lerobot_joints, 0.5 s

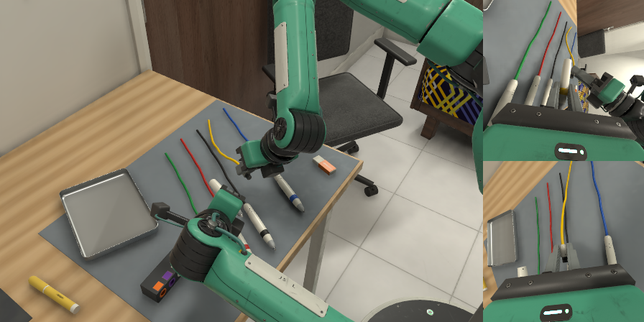R joints -62 131 40 129 -120 84 166, 497 -359 87, 31 -51 -80, -95 -19 -25, 14. L joints 55 -10 -49 59 -87 80 -3, 562 -263 104, -43 -78 -46, -56 -17 81, 17. Torso joints 644. Camera 703 289 737, -21 -70 -68, -96 30 0
{"right_j1.pos": -61.7, "right_j2.pos": 131.5, "right_j3.pos": 39.9, "right_j4.pos": 129.1, "right_j5.pos": -119.6, "right_j6.pos": 84.2, "right_j7.pos": 166.1, "right_grip.pos": 13, "left_j1.pos": 55.0, "left_j2.pos": -10.1, "left_j3.pos": -48.8, "left_j4.pos": 59.3, "left_j5.pos": -87.1, "left_j6.pos": 79.7, "left_j7.pos": -2.5, "left_grip.pos": 15, "t1.pos": 643.9}

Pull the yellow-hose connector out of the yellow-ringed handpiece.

{"right_j1.pos": -66.0, "right_j2.pos": 142.5, "right_j3.pos": 35.9, "right_j4.pos": 125.7, "right_j5.pos": -106.3, "right_j6.pos": 81.4, "right_j7.pos": 168.8, "right_grip.pos": 0, "left_j1.pos": 55.0, "left_j2.pos": -10.1, "left_j3.pos": -48.8, "left_j4.pos": 59.4, "left_j5.pos": -87.1, "left_j6.pos": 79.6, "left_j7.pos": -2.6, "left_grip.pos": 0, "t1.pos": 644.5}
